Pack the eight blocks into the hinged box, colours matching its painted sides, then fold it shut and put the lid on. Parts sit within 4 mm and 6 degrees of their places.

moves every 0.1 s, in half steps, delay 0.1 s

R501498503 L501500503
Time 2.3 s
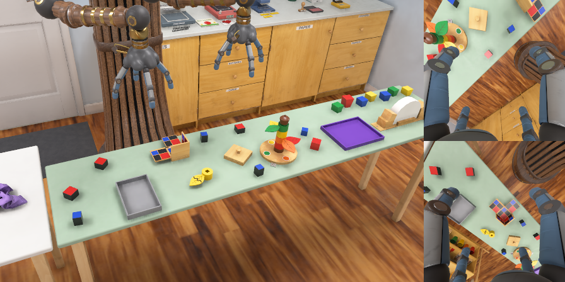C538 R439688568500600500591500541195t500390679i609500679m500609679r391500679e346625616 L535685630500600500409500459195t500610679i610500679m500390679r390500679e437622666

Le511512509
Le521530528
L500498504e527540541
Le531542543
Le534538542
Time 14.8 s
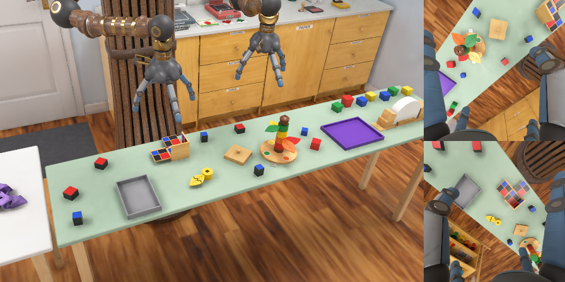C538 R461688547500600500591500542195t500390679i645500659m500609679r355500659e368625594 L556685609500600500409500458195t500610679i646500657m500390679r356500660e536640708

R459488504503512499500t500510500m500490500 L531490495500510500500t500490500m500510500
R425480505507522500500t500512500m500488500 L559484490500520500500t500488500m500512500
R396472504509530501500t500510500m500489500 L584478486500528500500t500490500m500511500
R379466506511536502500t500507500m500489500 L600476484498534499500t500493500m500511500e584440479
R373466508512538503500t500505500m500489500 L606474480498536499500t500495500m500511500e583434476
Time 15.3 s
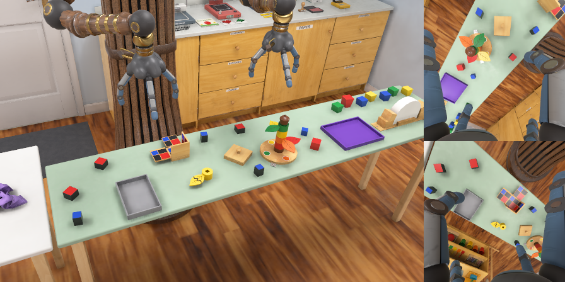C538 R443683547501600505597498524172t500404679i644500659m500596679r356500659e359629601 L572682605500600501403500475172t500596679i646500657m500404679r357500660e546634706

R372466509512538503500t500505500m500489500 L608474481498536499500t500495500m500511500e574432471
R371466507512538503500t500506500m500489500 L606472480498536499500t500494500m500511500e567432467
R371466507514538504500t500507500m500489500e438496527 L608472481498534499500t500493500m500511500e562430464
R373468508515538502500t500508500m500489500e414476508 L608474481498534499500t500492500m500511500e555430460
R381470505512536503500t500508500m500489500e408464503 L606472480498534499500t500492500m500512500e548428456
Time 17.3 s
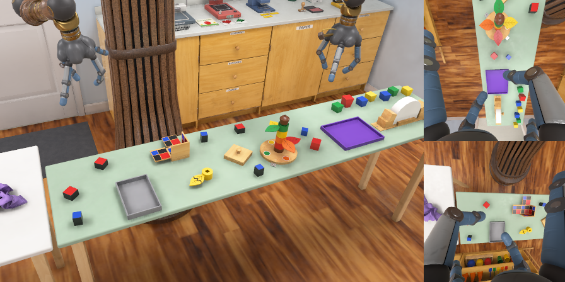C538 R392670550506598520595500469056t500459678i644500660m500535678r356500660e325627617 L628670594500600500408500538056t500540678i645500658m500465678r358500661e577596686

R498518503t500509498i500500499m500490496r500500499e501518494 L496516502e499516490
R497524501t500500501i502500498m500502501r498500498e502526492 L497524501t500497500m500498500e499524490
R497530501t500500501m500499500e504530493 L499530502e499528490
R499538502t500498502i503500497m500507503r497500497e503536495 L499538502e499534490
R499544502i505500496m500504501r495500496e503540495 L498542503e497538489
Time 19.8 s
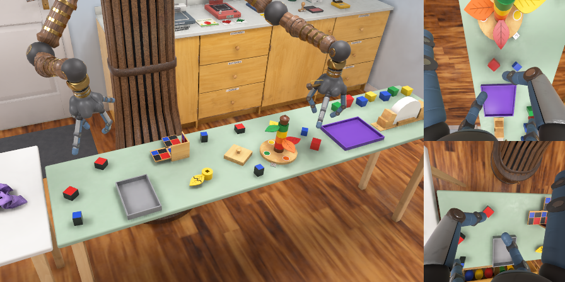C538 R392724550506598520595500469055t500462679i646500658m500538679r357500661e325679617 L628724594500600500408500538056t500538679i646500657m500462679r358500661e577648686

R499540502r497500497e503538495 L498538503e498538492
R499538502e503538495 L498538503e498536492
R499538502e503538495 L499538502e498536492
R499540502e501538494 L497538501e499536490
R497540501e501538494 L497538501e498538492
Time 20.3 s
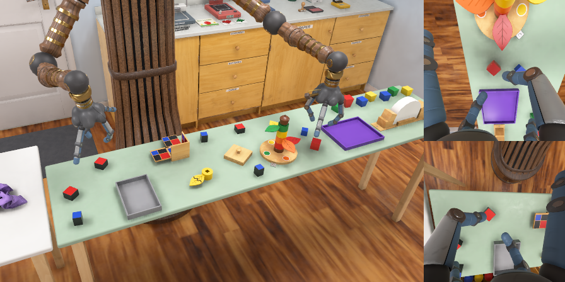C538 R392735550506598520595500469055t500462679i646500658m500538679r354500657e325690617 L628735595500600500408500538056t500538679i646500657m500462679r358500661e577659686

R497540501e502540497 L499538502e498538492
R499538502e502538497 L499538502e500538493
R498538503e500538496 L496538502e500538493
R498538503e501538494 L496536502e500538493
R499532502e502538492 L499530502e501536494
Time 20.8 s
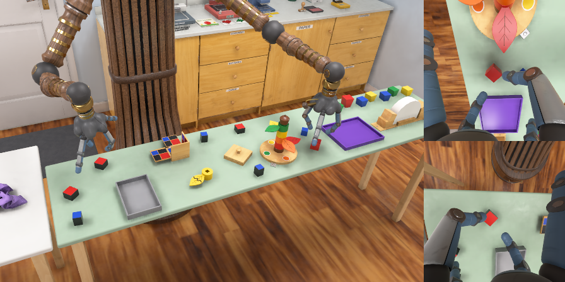C538 R392747550506598520595500469055t500462679i646500658m500538679r354500657e325702617 L628747595500600500408500538056t500538679i646500657m500462679r358500661e577670686

R499524502e501532491 L499522502e501530494
R497516501e501520494 L499516502e500520493
R497510501e503508495 L499508502e498508492
R499504502
hold
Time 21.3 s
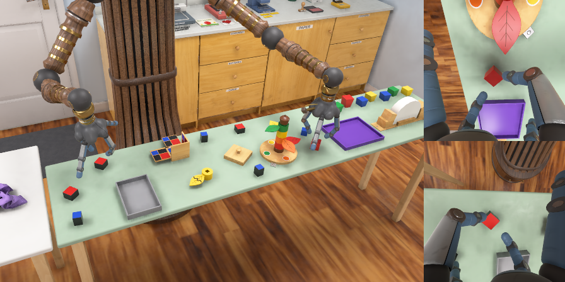C538 R392752550506598520595500469055t500462679i646500658m500538679r354500657e325709616 L628752595500600500408500538056t500538679i646500657m500462679r358500661e577678686

hold
L500524500t500498500m500501500r496500497
L501548498t500493500m500507500
L501554498t500488500m500512500
L500544500t500492500m500508500
L498524503t500496498i498500502m500505498r501500501
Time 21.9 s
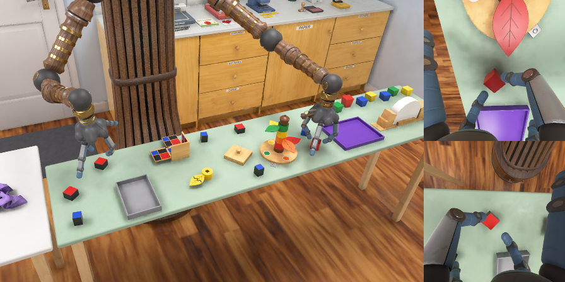C538 R392752550506598520595500469055t500462679i646500658m500538679r354500657e325709616 L629760594499600500408499538044t500531679i646500657m500467679r355500658e575679683

Lt500494497i494500505m500509496r506500505
Lt500492496i492500506m500512494r507500506
Li492500506m500511495r508500506
Li492500506m500510496r508500506
Li492500506r508500506
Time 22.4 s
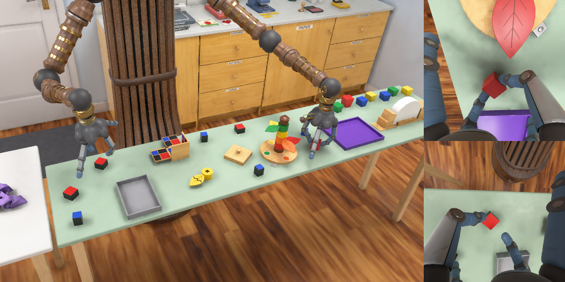C538 R392752550506598520595500469055t500462679i646500658m500538679r354500657e325709616 L629763594500600500408500538035t500527678i639500663m500472678r361500663e574681683

L499492502i492500505r508500505
L499464502498502499500i492500505r508500505
L499430502i492500505r508500505e517478510
L498400503499504497500i492500505r508500505e527466513
L496380502501506498500i492500504r509500505
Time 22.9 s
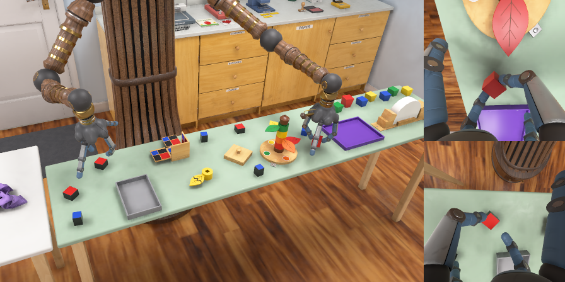C538 R392752550506598520595500469055t500462679i646500658m500538679r354500657e325709616 L629756594501600499408501539035t500527678i627500671m500472678r372500671e576679685

L496370502500506500500i492500504
L497368501500506500500i493500503
L496370502498508499500r503500501e526448499
L486374504498508499500e525446501
L459390511499510497500i499500501r503500501e522460515
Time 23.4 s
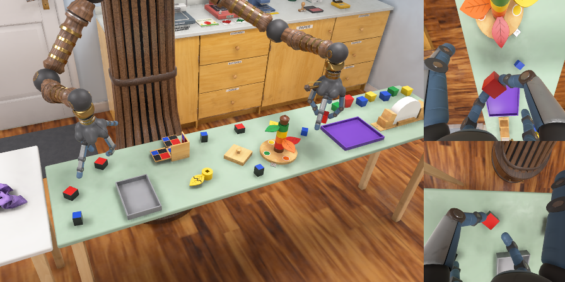C538 R392752550506598520595500469055t500462679i646500658m500538679r354500657e325709616 L628722594503600498411503545035t500527678i617500676m500472678r381500676e583668690

L426414515499512497500e526456538
L398458524498514496500e530454559
L381496530498514499500e525460568
L374520531498514499500e511488553
L375526529498514499500e506494541
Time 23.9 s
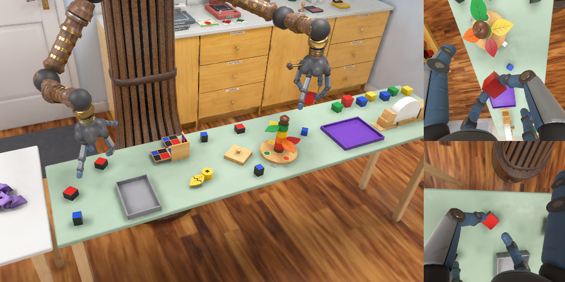C538 R392752550506598520595500469055t500462679i646500658m500538679r354500657e325709616 L608705599507600496417509555035t500527678i616500677m500472678r384500677e590657704

L375528529497514501500e503502532
L374526531497514501500e495520520
L374524531497514501500e489534512
L375524529498514499500e488532500
L373526528498514499500e500502493
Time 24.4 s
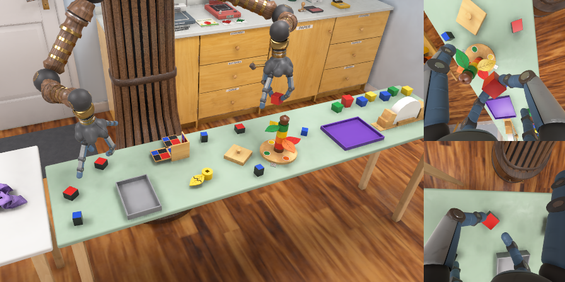C538 R392752550506598520595500469055t500462679i646500658m500538679r354500657e325709616 L574712607510599491425513565035t500527678i616500677m500472678r384500677e590661713

L374526526498514499500e503490483
L375526520498514499500e495508469
L374528510498514499500e485528450
L374530494498514499500e480532431
L378530480497516498500e473532415
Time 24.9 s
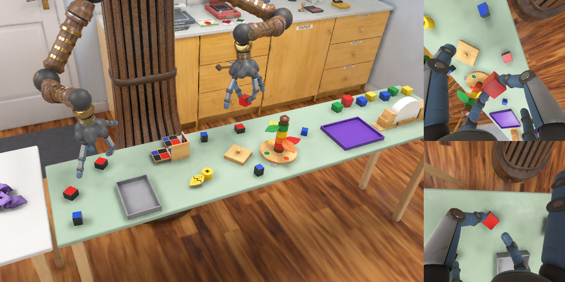C538 R392752550506598520595500469055t500462679i646500658m500538679r354500657e325709616 L539719612512599488435517574035t500527678i616500677m500472678r384500677e588664707

L381530466496516500500e465530404
L383530458496514500500e458528397
L384530456496514500500e450528395
L387528456496514500500e443526398
L387530456494514499500e437524401
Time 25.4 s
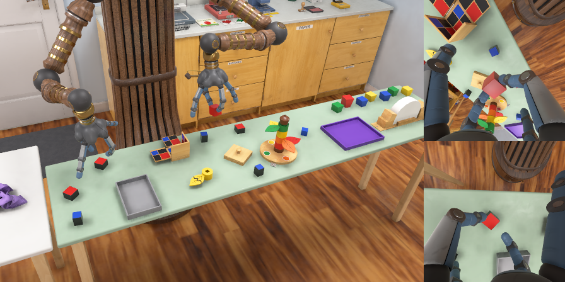C538 R392752550506598520595500469055t500462679i646500658m500538679r354500657e325709616 L507728602512598483446521581035t500527678i616500677m500472678r384500677e578671680

L387530456495514497500e432522405
L389530457494514499500e427520411
L395528458494512499500e429516420
L415522467496510500500e441510438
L441514478497508501500
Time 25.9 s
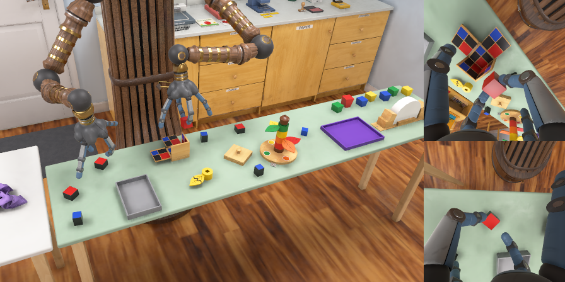C538 R392752550506598520595500469055t500462679i646500658m500538679r354500657e325709616 L476737589512597478457525587035t500527678i616500677m500472678r384500677e559677654

L472506488
L494500499497502501500
hold
hold
hold
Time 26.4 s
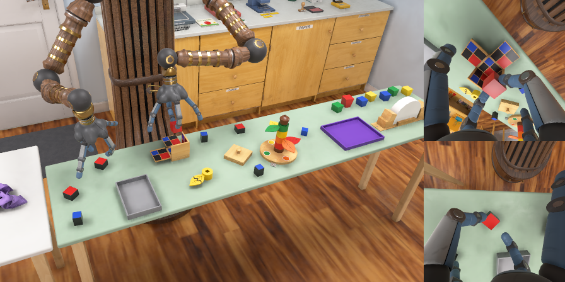C538 R392752550506598520595500469055t500462679i646500658m500538679r354500657e325709616 L467739586512596476460526588035t500527678i616500677m500472678r384500677e553678648

hold
L503498502
hold
L503500502
hold
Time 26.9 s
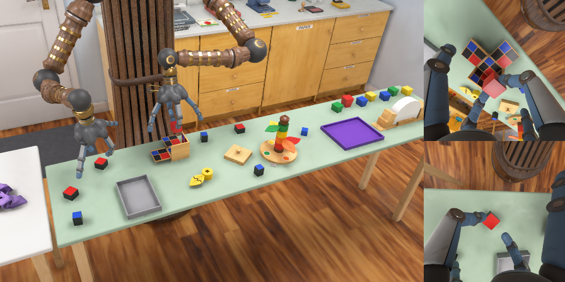C538 R392752550506598520595500469055t500462679i646500658m500538679r354500657e325709616 L468739586512596476460526588035t500527678i616500677m500472678r384500677e553678648

L501498503
hold
L502510501
L502534497
L504552493500498500500
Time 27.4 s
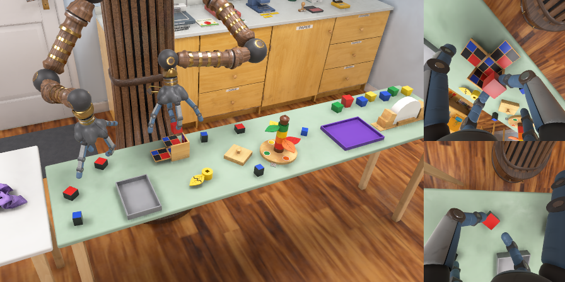C538 R392752550506598520595500469055t500462679i646500658m500538679r354500657e325709616 L468741585512596476460526588035t500527678i616500677m500472678r384500677e553679649

L505560491e492518507
L505558491e493514505
L507548492498500499500e494512506
L507534495
L505522499
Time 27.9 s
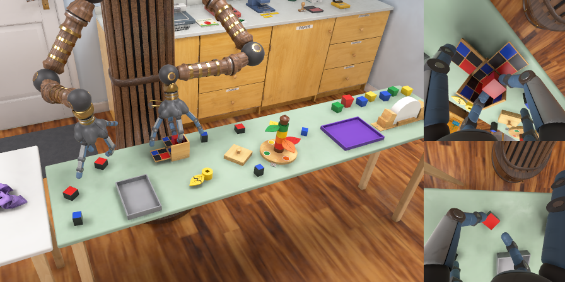C538 R392752550506598520595500469055t500462679i646500658m500538679r354500657e325709616 L469756583513596477460526588035t500527678i616500677m500472678r384500677e551683651

L502512501t500497499m500506498
L502504501t500500501m500501500
Lt500501500m500499500
Lt500502500m500498500
Lt500502499m500498499
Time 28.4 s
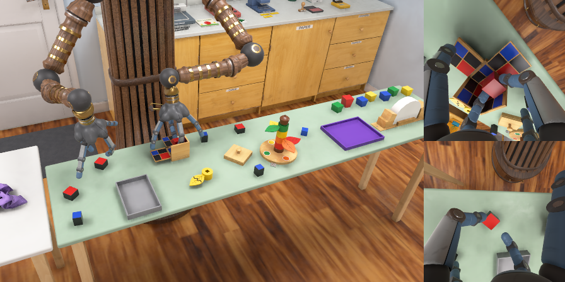C538 R392752550506598520595500469055t500462679i646500658m500538679r354500657e325709616 L470759582512596476460527587038t500528679i616500677m500471679r384500677e550685651

Lt500503499m500497499
Lm500497500
Lt500502500
hold
L501496503
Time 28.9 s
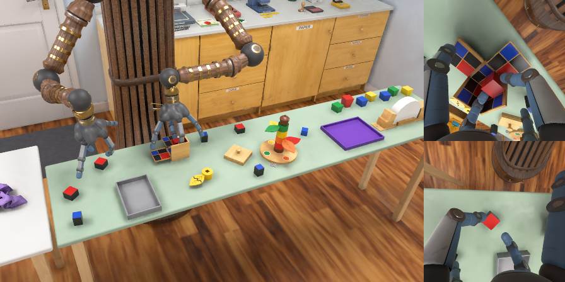C538 R392752550506598520595500469055t500462679i646500658m500538679r354500657e325709616 L470759582512596476460527587045t500531678i616500677m500467678r384500677e550685652

L501492503
L501490503
L500492504492500498500t500497501i530500480m500505500r470500481
L500496507477500491500t500492501m500509500
L499500509469500486500t500499500i524500484m500504499r476500484e501502503
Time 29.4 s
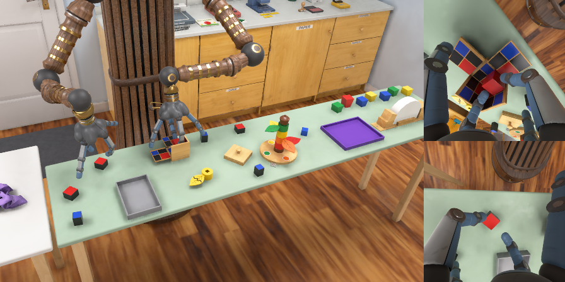C538 R392752550506598520595500469055t500462679i646500658m500538679r354500657e325709616 L470757582514595472460531586042t500530678i629500670m500469679r370500670e551684652

L499502509465500484500t500499500i510500492m500501500r491500493
L501502503467502485500t500497500m500503500
L502502497470502487500t500496499i501500500m500503499r499500499
L505502491477500491500t500494498i496500504m500508497r502500502
L508502486485500494500t500492496i492500506m500512495r507500506
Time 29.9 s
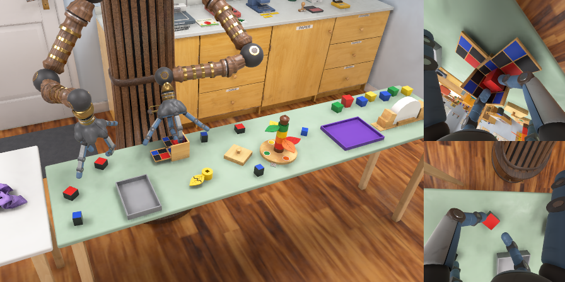C538 R392752550506598520595500469055t500462679i646500658m500538679r354500657e325709616 L470758581525580446466560573030t500525678i646500657m500475678r355500659e550686653

L511502481491500495500i492500506m500510496r510500508e499492490
L511500481491500495500i492500506r510500508
L508500486i492500506r508500506
L505500496t500499500i492500505r507500505
Lt500499500i492500505m500501500r504500503
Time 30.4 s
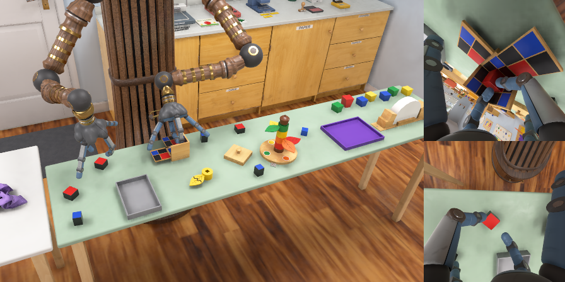C538 R392752550506598520595500469055t500462679i646500658m500538679r354500657e325709616 L472758576528575440469567568013t500517675i634500667m500485674r367500668e549686651

Lt500502502i492500505m500497502r501500501
Lt500507504i513500491m500491505r490500492
L499484506t500513504m500485505
R502498504e492490491 L494460515499496502500t500514502i515500489m500484503r490500492
R502496504e490488490 L494430518502490504500i509500493e499490490
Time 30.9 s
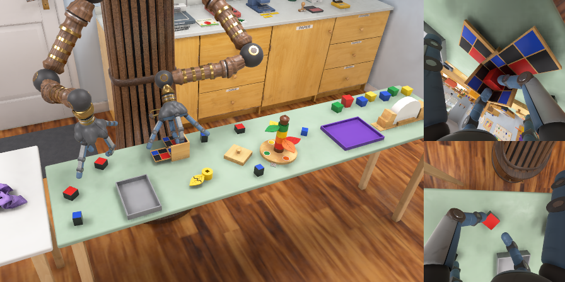C538 R392752550506598520595500469055t500462679i646500658m500538679r354500657e325709616 L472756577528575440468566568031t500526679i640500663m500475678r366500667e550685652

Re495492493 L501402510507484504500r493500494e495482481
L521392503508478507500r495500496e503482488
L553402501509470512500r495500496e518488508
L584426502510464515500r495500496e535496532
L606452504509464517500r495500496e546502552
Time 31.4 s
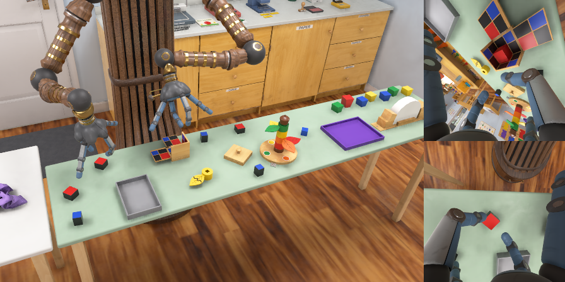C538 R392752550506598520595500469055t500462679i646500658m500538679r354500657e323708615 L479731579533581451450559564047t500533679i646500657m500467678r360500663e552682651

L618468504506464517500r495500495e550504561
L620472505506462517500e563470550
L618472504506462517500r496500496e574428536
L618472504508464518500e576410537
L617472505508464518500r495500496e561438547
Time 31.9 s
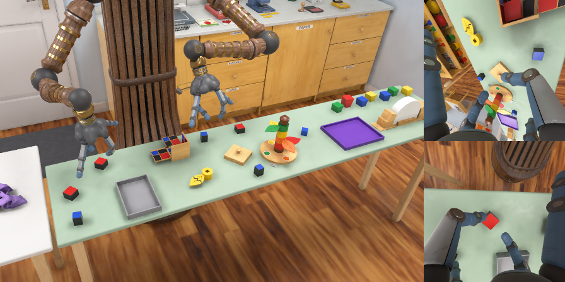C538 R392752550506598520595500469055t500462679i646500658m500538679r354500657e323708615 L511723580532589468422543544047t500533679i646500657m500467678r359500662e568675665

L617472505507464520500r495500496e543476557
L618474504507464520500r495500496e529494554
L620472505508464518500r498500498e531476546
L619474506506464517500e534456538
L618472504506464517500e528462532
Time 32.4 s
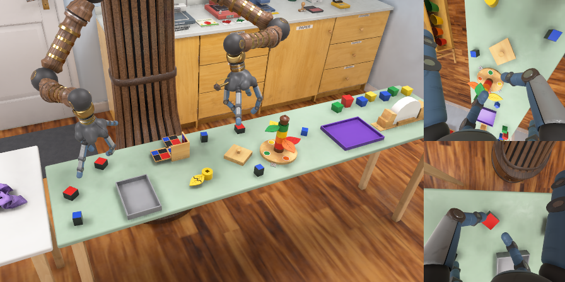C538 R392752550506598520595500469055t500462679i646500658m500538679r354500657e323708615 L544716581522596485404524516047t500533679i646500657m500467678r354500658e581665679

L618472504506464517500e517480526
L617474505506464517500e511488520
L615474504506466517500e508484509
L613474505506466517500e506482501
L598478506505470515500e505480496
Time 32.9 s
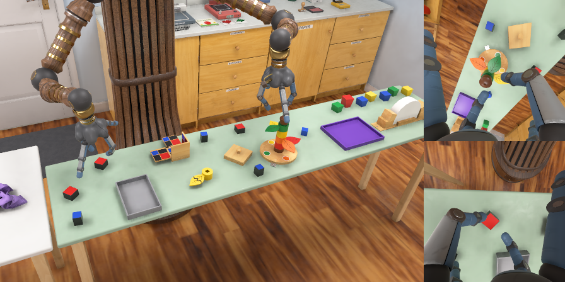C538 R392752550506598520595500469055t500462679i646500658m500538679r354500657e323708615 L576709582507600496402506483047t500533679i646500657m500467678r354500657e586658686

L574482504503478511500e503482490
L545488503501486505500
hold
hold
hold
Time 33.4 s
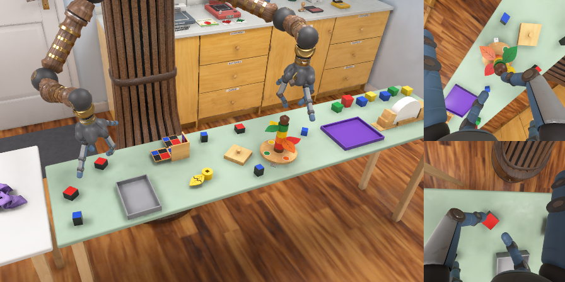C538 R392752550506598520595500469055t500462679i646500658m500538679r354500657e323708615 L590706583499600499405499469047t500533679i646500657m500467678r354500657e587654686

L499498502
hold
hold
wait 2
R499528502t500502500m500499500e485486494
R499556502t500504498i498500501m500495498r503500503e471474490
